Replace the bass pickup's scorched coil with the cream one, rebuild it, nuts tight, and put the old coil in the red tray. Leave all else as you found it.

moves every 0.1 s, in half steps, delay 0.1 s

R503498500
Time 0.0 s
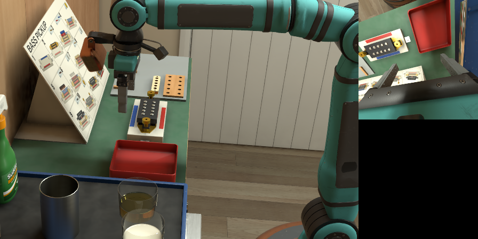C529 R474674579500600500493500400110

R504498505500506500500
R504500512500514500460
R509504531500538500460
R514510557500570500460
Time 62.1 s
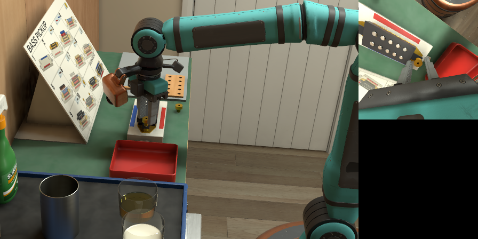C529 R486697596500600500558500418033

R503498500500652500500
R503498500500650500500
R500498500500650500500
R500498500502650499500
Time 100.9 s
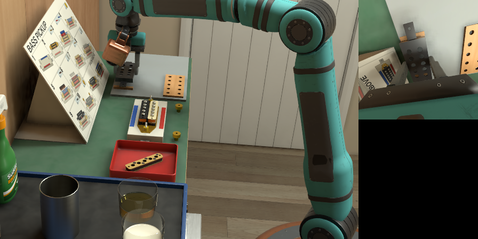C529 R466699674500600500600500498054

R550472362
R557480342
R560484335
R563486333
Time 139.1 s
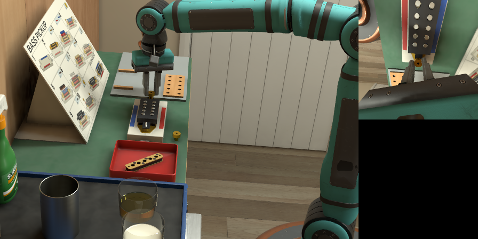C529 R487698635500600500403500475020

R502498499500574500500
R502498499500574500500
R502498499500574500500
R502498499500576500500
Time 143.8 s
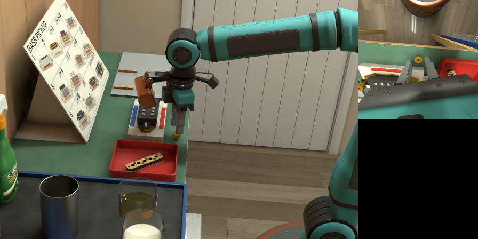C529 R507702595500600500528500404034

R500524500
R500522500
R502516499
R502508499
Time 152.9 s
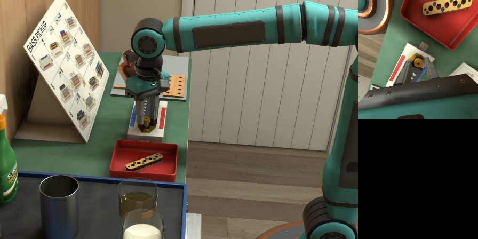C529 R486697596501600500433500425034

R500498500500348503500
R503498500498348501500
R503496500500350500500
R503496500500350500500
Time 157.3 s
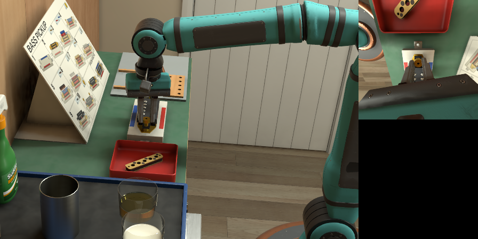C529 R486697596500600500400500490020

R502498499500652500500
R503498500500650500500
R503498500499650498500
R503498500500636500514
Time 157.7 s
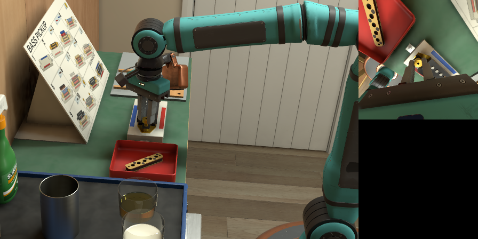C529 R486697596500600500426500567020

R502498499500560500500
R502498499500470500500
R500498500499398498500
R501498502499364498500
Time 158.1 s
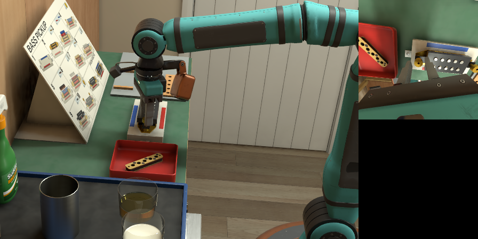C529 R486697596500600500456500590034

R501498502500352500500
R503498500500348500500
R503496500500348500500
R502496499500348500500
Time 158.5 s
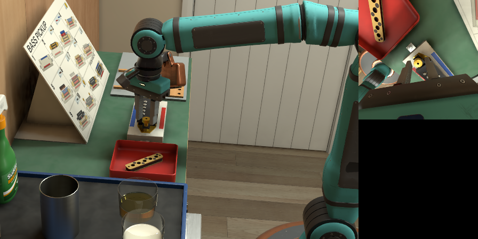C529 R486697596500600500409500541034

R502498499500350500500
R502498499498350501500
R503498500498350501500
R503498500498348501500
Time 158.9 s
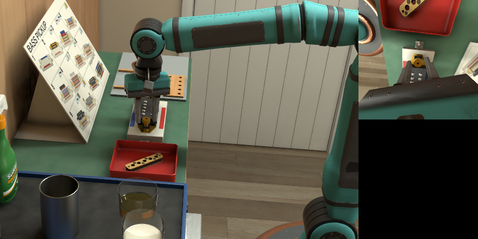C529 R486697596501600500408501460034

R503498500501348502500
R503498500501348502500
R503498500500350500500
R503498500498350501500
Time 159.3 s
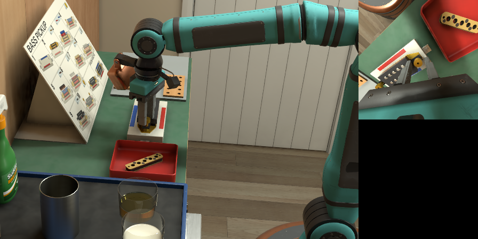C529 R486697596500600501478501402034

R502498499498350501500
R502498499498348501500
R502496499500348500500
R501498502500348500500
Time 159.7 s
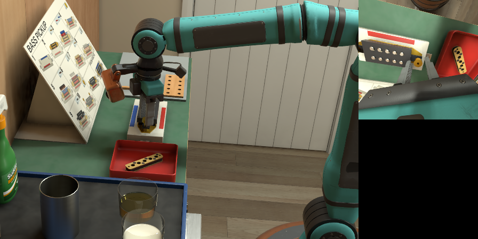C529 R486697596500600500557500418034

R501498502500350500500
R501498502500350500500
R503498500500350500500
R502498499500348500500
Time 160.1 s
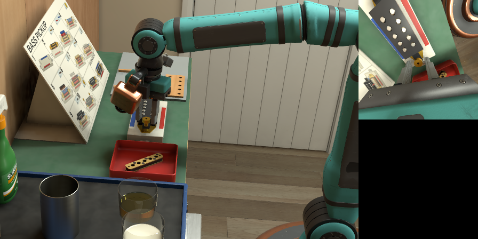C529 R486697596500600500597500477034

R502498499500348500500
R502498499500348500500
R503498500500350500500
R503498500500358500500
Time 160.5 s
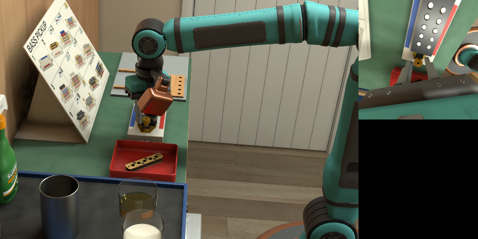C529 R486697596499600500582501557034

R501496502502396499500
R500496500502440499500
hold
R502498499
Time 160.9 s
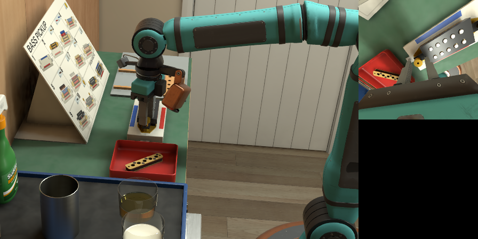C529 R486697596500600500531500595034

hold
hold
R503498500500546500479
R503498500500592500500
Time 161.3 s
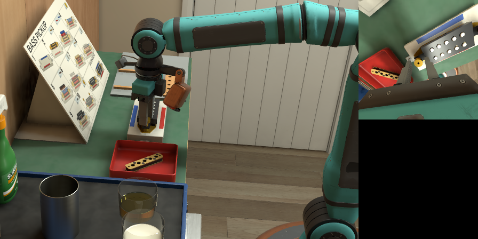C529 R486697596500600500529500596034

R503498500500630500500
R502498499500644500500
R502498499498650501500
R503498500498652501500
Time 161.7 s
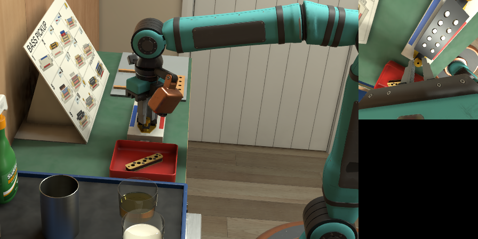C529 R486697596500600500576500565020

R501498502500652500490
R501498502500650500500
R503498500500650500500
R503498500501650502500
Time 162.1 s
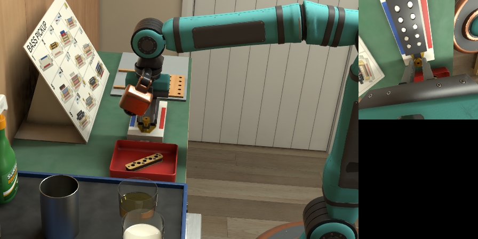C529 R486697596500600500599500487020

R503498500501652502500
R503498500500652500500
R503498500500652500500
R503498500502650499500
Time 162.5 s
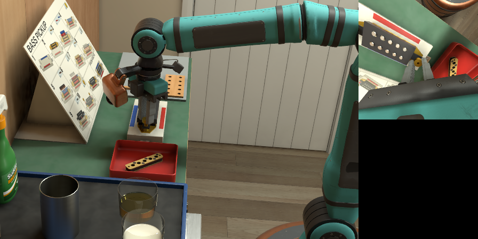C529 R486697596500600500548500412020

R503498500502650499500
R503498500502650499500
R503498500502650499500
R503498500502652499500
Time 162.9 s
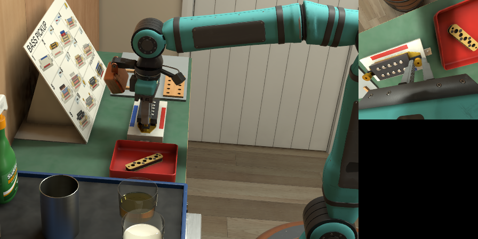C529 R486697596500600500468500405020

R503498500502652499500
R503498500502652499500
R503498500502650499500
R502498499500650500500
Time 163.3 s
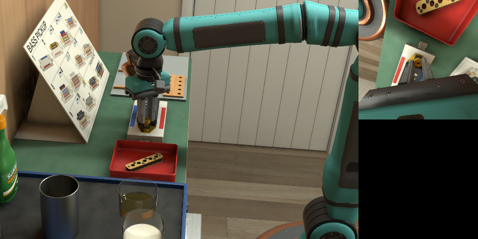C529 R486697596500600500413500451020

R502498499500650500500
R502498499499650498500
R502498499499652498500
R502498499499652498500
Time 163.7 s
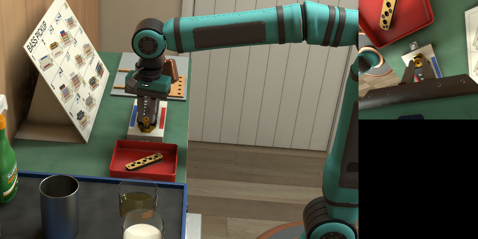C529 R486697596500600500405500531020

R502498499500652500500
R502498499500636500514
R502498499500558500500
R503498500499468498500
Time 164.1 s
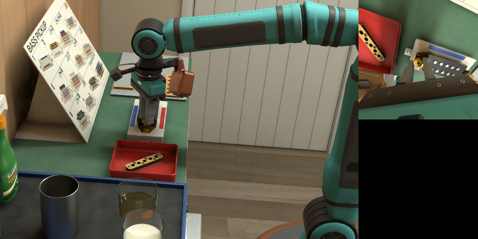C529 R486697596500600500465499594034

R503498500499396498500
R503498500500364500500
R502498499498352501500
R502498499498350501500
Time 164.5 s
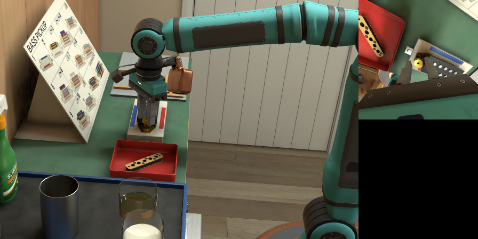C529 R486697596500600500432500573034

R502498499500348500500
R501498502500348500500
R503498500501348502500
R503498500500350500500
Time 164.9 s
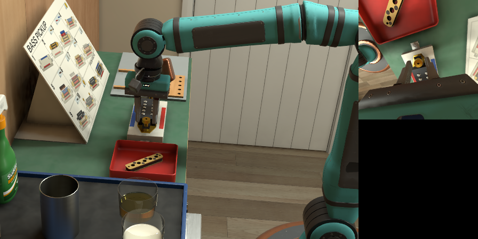C529 R486697596500600500400500499034

R503498500498350501500
R503498500500350500500
R501498502498350501500
R503498500500348503500
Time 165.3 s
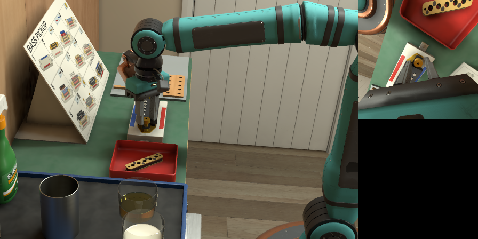C529 R486697596501600500433500426034

R502498499498348501500
R502498499500348500500
R502498499500350500500
R501498502500350500500
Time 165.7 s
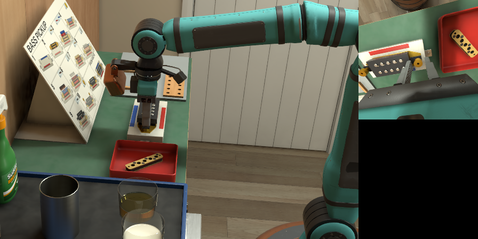C529 R486698596500600500521500402034

R503498500498350501500
R501498502498348501500
R503498500498348501500
R502498499500348500500
